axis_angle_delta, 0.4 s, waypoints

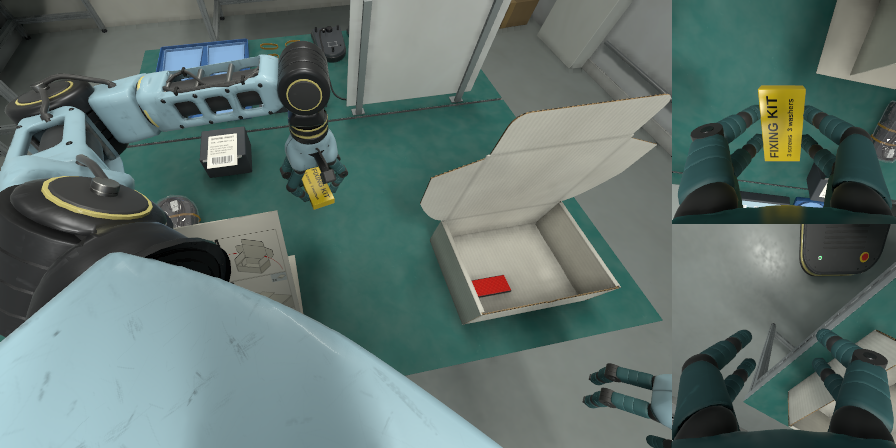R 331 -323 143, 0 0 -100, 0 100 0, 67, tips 18 -41 131, 19 42 132, -19 41 131, -19 -41 131. L 369 273 191, -1 -1 -100, -84 55 0, 38, tips 19 25 130, 19 -29 131, -19 -29 131, -19 25 131. Base. Head 35 60. Camera 107 39 645, 41 29 -87, 57 -82 0

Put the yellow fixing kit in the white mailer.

right position: -0.1 0.0 0.0; rotation: -0.06 0.33 -0.94 0.4; gripper: 6.7; thumb: 0.0 0.0 0.0; index: 0.0 -0.1 0.0; middle: 0.0 0.0 0.0; ring: 0.0 0.0 0.0
left position: 0.0 -12.2 1.0; rotation: 0.01 -0.04 -1.00 15.7; gripper: 2.3; thumb: 0.0 -1.2 -0.4; index: 0.0 2.1 -0.6; middle: 0.0 2.0 -0.6; ring: 0.0 -1.9 -0.6
base: 0.0 0.1 0.0
head: -0.4 0.0
